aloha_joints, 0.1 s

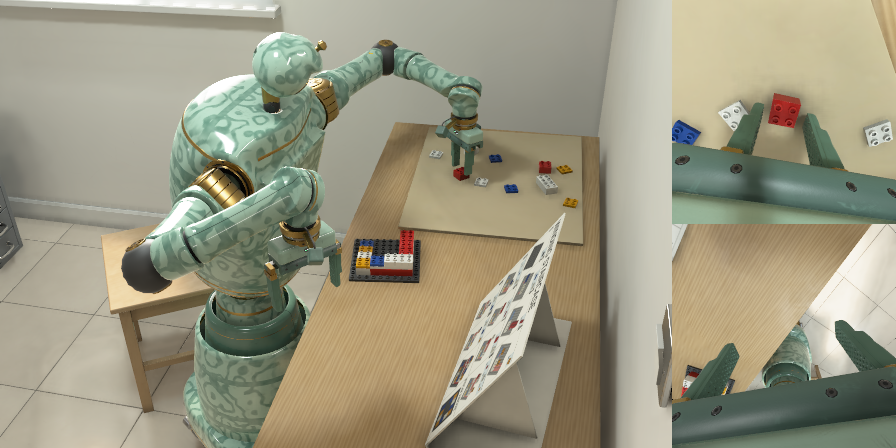R joints 152 79 -108 112 -130 148 -170, 404 -410 234, 1 0 -100, -55 -83 -1, 110. L joints 116 83 -104 114 -123 105 -131, 437 429 44, 0 0 -100, -79 61 0, 46. Torso joints 206. Base. Camera 971 -1417 1144, -37 74 -56, 91 42 -5
[2.016, 1.456, -1.815, 1.982, -2.144, 1.833, -2.282, 0.42, 2.646, 1.380, -1.880, 1.961, -2.271, 2.577, -2.975, 1.00, 0.206, 0.000, 0.000, 0.000]

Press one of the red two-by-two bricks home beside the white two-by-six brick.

[1.986, 1.453, -1.824, 1.978, -2.140, 1.785, -2.259, 0.42, 2.646, 1.380, -1.880, 1.961, -2.271, 2.577, -2.975, 1.00, 0.206, 0.000, 0.000, 0.000]
